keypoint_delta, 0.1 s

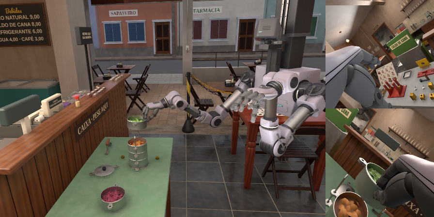R -113 521 1362, -47 88 -10, -86 -48 -20, 0, tips 15 41 123, 21 53 125, 5 52 124, -12 57 121, -29 49 109. L 297 302 825, -50 82 -28, 74 57 36, 96, tips 15 12 123, 26 -105 124, 5 -106 125, -16 -106 122, -40 -102 103. Base. Camera 1601, -1 31 95, 100 3 0

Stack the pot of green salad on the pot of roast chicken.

R496531493498500499498500499t505531483i498480490m500492496r500496498l500500500 L500500500500500501500500501 B500500500
